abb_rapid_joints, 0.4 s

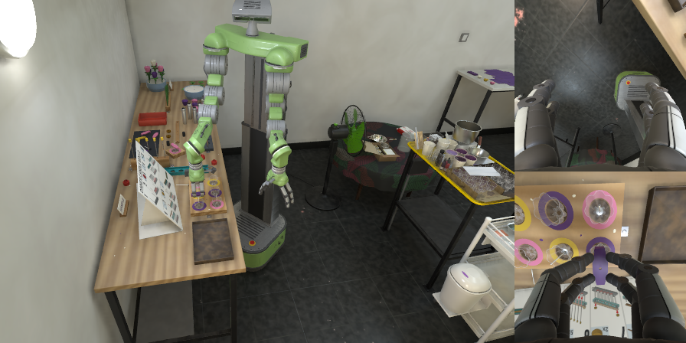R joints -31 33 35 27 39 -117 23, 567 99 110, 0 0 -100, 68 74 0, 16, tips 18 -16 146, 18 16 147, -18 16 147, -18 -16 147. L joints 36 -25 82 52 54 -140 108, 397 429 143, 0 0 -100, 0 -100 0, 126, tips 18 74 147, 18 -74 147, -18 -74 147, -18 74 147. Torso joints 806. Base. Camera 1407 1015 1122, -67 -46 -58, -59 81 4
T_ROB_R: MoveAbsJ [-31.3,32.7,35.3,27.2,39.2,-116.9,22.9], vmax, fine, tool0;
T_ROB_R: g_MoveTo 16.1;
T_ROB_R: Set_thumb [18.4,-16.0,146.4];
T_ROB_R: Set_index [18.4,16.1,146.6];
T_ROB_R: Set_middle [-18.4,16.1,146.6];
T_ROB_R: Set_ring [-18.4,-16.4,146.5];
T_ROB_L: MoveAbsJ [36.2,-25.4,82.4,52.3,54.0,-140.2,107.9], vmax, fine, tool0;
T_ROB_L: g_MoveTo 126.1;
T_ROB_L: Set_thumb [18.4,74.0,146.6];
T_ROB_L: Set_index [18.4,-74.1,146.5];
T_ROB_L: Set_middle [-18.4,-74.1,146.5];
T_ROB_L: Set_ring [-18.4,74.1,146.5];
Set_torso [805.8];
Set_base [0.0,0.0,0.0];

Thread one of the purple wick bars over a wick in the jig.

T_ROB_R: MoveAbsJ [-31.3,34.1,30.5,27.0,36.3,-111.4,20.1], vmax, fine, tool0;
T_ROB_R: g_MoveTo 1.2;
T_ROB_R: Set_thumb [18.4,-13.0,145.6];
T_ROB_R: Set_index [18.4,11.0,144.9];
T_ROB_R: Set_middle [-18.4,11.2,145.3];
T_ROB_R: Set_ring [-18.4,-11.9,145.0];
Set_base [0.1,0.2,0.0];
